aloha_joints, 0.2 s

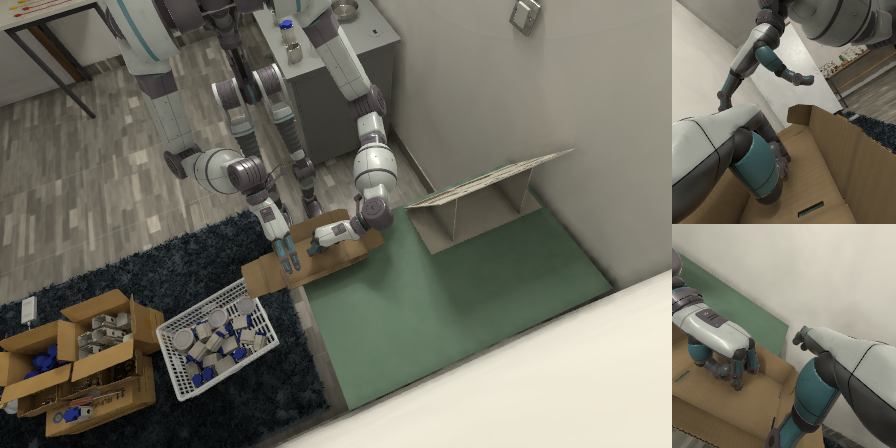R joints 24 14 -27 124 -7 -81 30, 602 -67 868, 18 1 -98, 98 1 18, 119, tips 21 -44 130, 30 160 131, 6 160 132. L joints 36 22 -26 84 95 -68 -79, 620 8 774, 2 -55 -83, -3 83 -55, 0, tips 30 -54 100, 25 -63 154, 8 -54 93. Torso joints 516. Base. Camera 1081 0 1820, -45 9 -89, 36 93 -9
[0.631, 0.380, -0.452, 1.469, 1.659, -1.194, -1.383, 0.00, 0.030, -0.054, 0.100, 0.025, -0.063, 0.154, 0.008, -0.054, 0.093, 0.414, 0.247, -0.466, 2.159, -0.124, -1.407, 0.521, 1.00, 0.021, -0.044, 0.130, 0.030, 0.160, 0.131, 0.006, 0.160, 0.132, 0.516, 0.000, 0.000, 0.000]

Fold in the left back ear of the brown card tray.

[0.626, 0.385, -0.452, 1.509, 1.632, -1.168, -1.330, 0.00, 0.030, -0.054, 0.100, 0.024, -0.065, 0.154, 0.008, -0.054, 0.094, 0.387, 0.253, -0.474, 2.183, -0.156, -1.375, 0.533, 1.00, 0.021, -0.039, 0.135, 0.030, 0.154, 0.136, 0.006, 0.154, 0.137, 0.515, 0.000, 0.000, 0.000]
